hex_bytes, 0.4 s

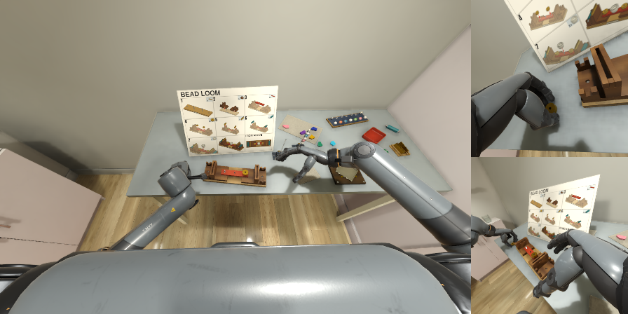R 194 508 287, -69 65 -33, -44 -1 90, 84, tips 17 -4 124, 28 96 125, 6 97 125, -17 97 121. L -211 632 308, 0 100 1, 36 1 -93, 26, tips 17 -25 124, 25 -68 125, 6 -68 124, -13 -41 66. Base. Camera 650, 0 83 55, 100 0 0

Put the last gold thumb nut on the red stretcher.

8008008008008008001E9800800800800800800800800800800800800800800800800800800CF37F48078017F8866801800807803800800800800800800
